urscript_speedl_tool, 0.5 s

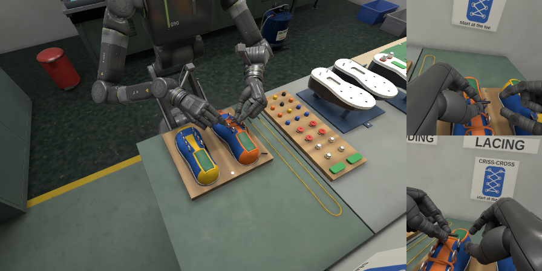R 40 476 414, 76 60 -24, 26 -62 -74, 5, tips 15 32 124, 16 61 126, 6 43 73, -10 40 64, -22 40 58. L 95 480 432, -59 61 -52, -56 14 81, 0, tips 14 -38 125, 16 -54 126, 7 -44 67, -9 -41 60, -21 -41 54. Base. Camera 604, -3 80 61, 100 4 0

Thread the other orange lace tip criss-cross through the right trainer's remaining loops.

speedl(in_tool([-0.013, 0.007, 0.001, -0.12, -0.39, 0.13]), a=5) # right
rq_move(244) # right
set_thumb([0.000, 0.000, 0.000]) # right
set_index([0.000, 0.000, 0.000]) # right
set_middle([0.000, -0.001, 0.002]) # right
set_ring([0.000, 0.000, 0.002]) # right
set_little([0.001, -0.002, 0.003]) # right
speedl(in_tool([0.006, -0.017, -0.006, 0.07, -0.61, 0.09]), a=5) # left
rq_move(255) # left
set_thumb([0.000, 0.000, 0.000]) # left
set_index([0.000, 0.000, 0.000]) # left
set_middle([0.000, 0.000, 0.000]) # left
set_ring([0.000, 0.000, 0.000]) # left
set_little([0.000, 0.000, 0.000]) # left
set_base([0.000, 0.000, 0.000])
